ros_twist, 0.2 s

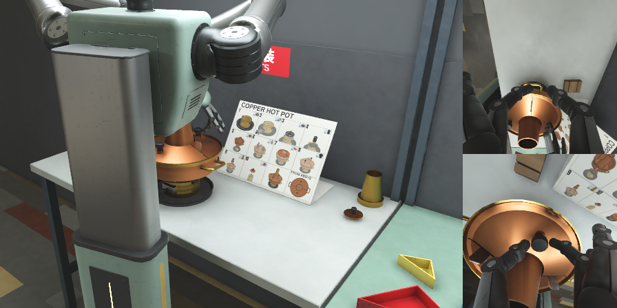R 450 54 223, 0 1 -100, 25 -97 -1, 31, tips 0 -26 145, 23 88 140, 0 23 146, -23 87 141. L 461 329 324, 1 0 -100, 96 -29 1, 21, tips 0 20 145, 23 -102 129, 0 -19 146, -23 -103 129. Base. Camera -834 -577 748, 85 33 -40, 37 -93 1

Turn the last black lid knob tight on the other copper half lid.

right_twist: {linear: {x: 0.003, y: 0.001, z: 0.001}, angular: {x: 0.00, y: -0.05, z: 1.62}}
right_gripper: {position: 0.028}
right_thumb: {thumb_x: 0.000, thumb_y: 0.018, thumb_z: 0.000}
right_index: {index_x: 0.000, index_y: 0.063, index_z: -0.047}
right_middle: {middle_x: 0.000, middle_y: -0.016, middle_z: 0.000}
right_ring: {ring_x: 0.000, ring_y: 0.056, ring_z: -0.046}
left_twist: {linear: {x: 0.000, y: 0.000, z: 0.000}, angular: {x: 0.00, y: 0.00, z: 0.00}}
left_gripper: {position: 0.022}
left_thumb: {thumb_x: 0.000, thumb_y: 0.000, thumb_z: 0.000}
left_index: {index_x: 0.000, index_y: 0.000, index_z: 0.000}
left_middle: {middle_x: 0.000, middle_y: 0.000, middle_z: 0.000}
left_ring: {ring_x: 0.000, ring_y: 0.000, ring_z: 0.000}
cmd_vel: {linear: {x: 0.000, y: 0.000}, angular: {z: 0.00}}
